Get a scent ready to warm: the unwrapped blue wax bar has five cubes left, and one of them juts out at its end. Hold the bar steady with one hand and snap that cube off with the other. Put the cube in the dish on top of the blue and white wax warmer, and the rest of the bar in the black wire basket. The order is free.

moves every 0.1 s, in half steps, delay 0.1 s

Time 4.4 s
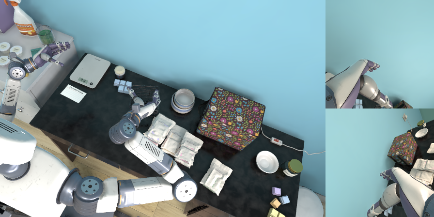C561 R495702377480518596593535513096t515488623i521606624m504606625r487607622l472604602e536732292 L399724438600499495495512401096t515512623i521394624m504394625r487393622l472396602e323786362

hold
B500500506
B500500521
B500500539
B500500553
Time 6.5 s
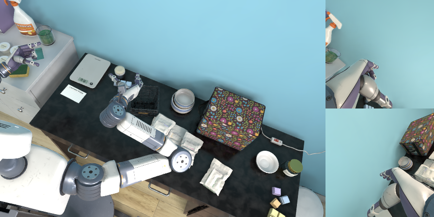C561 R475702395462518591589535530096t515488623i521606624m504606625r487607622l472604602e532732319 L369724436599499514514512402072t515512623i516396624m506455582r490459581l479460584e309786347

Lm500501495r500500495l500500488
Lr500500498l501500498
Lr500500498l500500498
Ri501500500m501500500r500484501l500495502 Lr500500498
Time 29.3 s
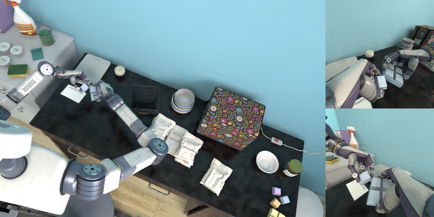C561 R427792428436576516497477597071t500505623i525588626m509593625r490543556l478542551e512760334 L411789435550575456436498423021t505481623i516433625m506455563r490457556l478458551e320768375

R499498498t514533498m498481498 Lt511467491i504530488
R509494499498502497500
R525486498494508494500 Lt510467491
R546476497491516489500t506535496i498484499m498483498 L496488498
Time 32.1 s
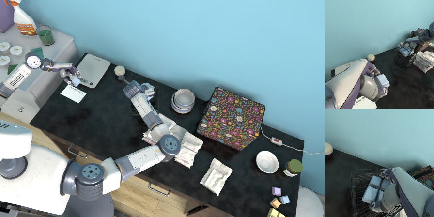C561 R495786424495600502568502574072t515503625i523590625m506591625r490543556l478542551e523742332 L403771432550575456435498424022t518481624i515432625m506455563r490457556l478458551e312762376

R501526502498506489500
R499548503495510482500
R501564502493512478500
R500574500494510480500
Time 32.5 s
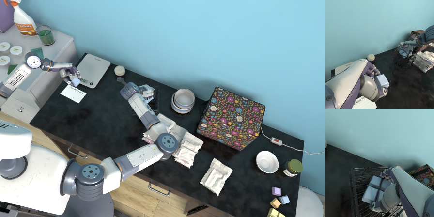C561 R495793424504600500571497570072t515503625i523590625m506591625r490543556l478542551e520744334 L403771432550575456435498424022t516481624i515432625m506455563r490457556l478458551e312762376

R501572502497506485500e474534512
R500560500e480530506
R500544500
R502532499
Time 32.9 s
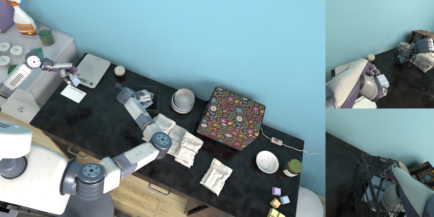C561 R496807424513599498574492567072t515503625i523590625m506591625r490543556l478542551e515750337 L403771432550575456435498424022t516481624i515432625m506455563r490457556l478458551e312762376

R500530500
R500526500
R500520500e498500504
R499512498
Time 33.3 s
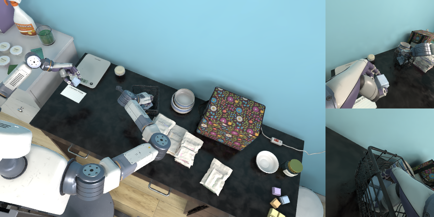C561 R496813424513599498574492567072t515503625i523590625m506591625r490543556l478542551e514752337 L403771432550575456435498424022t516481624i515432625m506455563r490457556l478458551e312762376

hold
hold
hold
Lt500468491i506532487
hold
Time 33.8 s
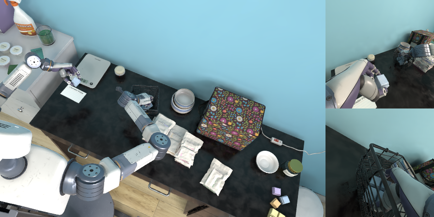C561 R496814424513599498574492567072t515503625i523590625m506591625r490543556l478542551e514752337 L403771432550575456435498424022t516481624i515432625m506455563r490457556l478458551e312762376

hold
hold
Rt500520499i500490500m500491499
Rt500502500i500499500m500499500 Lt505468490
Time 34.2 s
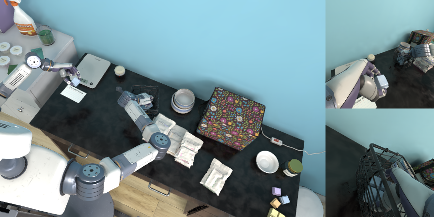C561 R496814424513599498574492567072t515503625i523590625m506591625r490543556l478542551e514752337 L403771432550575456435498424022t512481624i515433625m506455563r490457556l478458551e312762376

Rt500498500i500502500m500502500
Rt500496500i500504500m500504500
Rt500494500i500507500m500507500r500499502l500499501
R500500500i500506500r500499504l500499504
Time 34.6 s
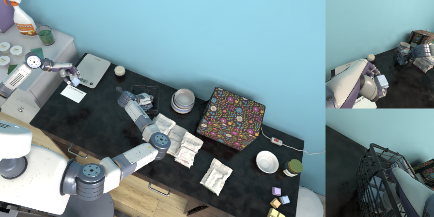C561 R496814424513599498574492567078t515500624i524592625m507593625r490543556l478542551e514752337 L403771432550575456435498424022t513481624i515432625m506455563r490457556l478458551e312762376

Rt500497500m500503500l500499503
Rr500499506l501499505
Rt500501500
Rr500499505l500500503
